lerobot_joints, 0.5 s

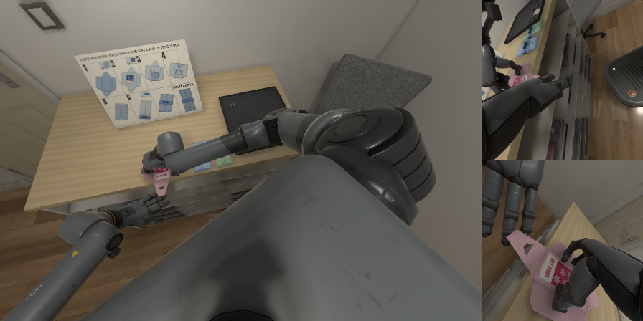R joints 39 28 -71 89 28 -40 13, 541 48 867, 17 -6 -98, 48 88 2, 29, tips 15 16 109, 27 78 111, 6 45 65, -13 42 57. L joints 11 64 -54 121 46 -50 -20, 390 199 855, 2 27 -96, -28 92 26, 48, tips 71 -87 87, 34 -146 93, 6 -157 97, -22 -148 93. Torso joints 795. Base. Camera 101 -38 1529, 36 -27 -89, -61 -79 0
{"right_j1.pos": 38.8, "right_j2.pos": 28.3, "right_j3.pos": -71.5, "right_j4.pos": 88.6, "right_j5.pos": 28.2, "right_j6.pos": -39.7, "right_j7.pos": 12.6, "right_grip.pos": 30, "right_thumb_x.pos": 15.0, "right_thumb_y.pos": 16.4, "right_thumb_z.pos": 108.9, "right_index_x.pos": 26.8, "right_index_y.pos": 78.2, "right_index_z.pos": 110.9, "right_middle_x.pos": 5.6, "right_middle_y.pos": 44.7, "right_middle_z.pos": 64.6, "right_ring_x.pos": -13.5, "right_ring_y.pos": 42.1, "right_ring_z.pos": 57.5, "left_j1.pos": 10.7, "left_j2.pos": 63.7, "left_j3.pos": -54.1, "left_j4.pos": 121.2, "left_j5.pos": 46.2, "left_j6.pos": -50.1, "left_j7.pos": -19.8, "left_grip.pos": 50, "left_thumb_x.pos": 70.8, "left_thumb_y.pos": -87.2, "left_thumb_z.pos": 86.6, "left_index_x.pos": 33.7, "left_index_y.pos": -145.8, "left_index_z.pos": 92.9, "left_middle_x.pos": 5.6, "left_middle_y.pos": -156.7, "left_middle_z.pos": 96.6, "left_ring_x.pos": -22.3, "left_ring_y.pos": -147.6, "left_ring_z.pos": 92.7, "t1.pos": 794.6, "forward.pos": 0.0, "left.pos": 0.0, "turn_left.pos": 0.0}

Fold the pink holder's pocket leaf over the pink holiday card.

{"right_j1.pos": 36.7, "right_j2.pos": 28.0, "right_j3.pos": -65.4, "right_j4.pos": 89.3, "right_j5.pos": 25.7, "right_j6.pos": -41.3, "right_j7.pos": 20.2, "right_grip.pos": 36, "right_thumb_x.pos": 16.9, "right_thumb_y.pos": 11.6, "right_thumb_z.pos": 111.2, "right_index_x.pos": 26.9, "right_index_y.pos": 80.5, "right_index_z.pos": 112.9, "right_middle_x.pos": 5.6, "right_middle_y.pos": 44.4, "right_middle_z.pos": 72.6, "right_ring_x.pos": -13.4, "right_ring_y.pos": 40.8, "right_ring_z.pos": 64.5, "left_j1.pos": 10.7, "left_j2.pos": 63.7, "left_j3.pos": -54.1, "left_j4.pos": 121.2, "left_j5.pos": 46.2, "left_j6.pos": -50.0, "left_j7.pos": -19.9, "left_grip.pos": 49, "left_thumb_x.pos": 70.8, "left_thumb_y.pos": -87.3, "left_thumb_z.pos": 86.6, "left_index_x.pos": 33.6, "left_index_y.pos": -146.0, "left_index_z.pos": 92.9, "left_middle_x.pos": 5.6, "left_middle_y.pos": -156.7, "left_middle_z.pos": 96.6, "left_ring_x.pos": -22.3, "left_ring_y.pos": -146.9, "left_ring_z.pos": 92.7, "t1.pos": 794.6, "forward.pos": 0.0, "left.pos": 0.0, "turn_left.pos": 0.0}
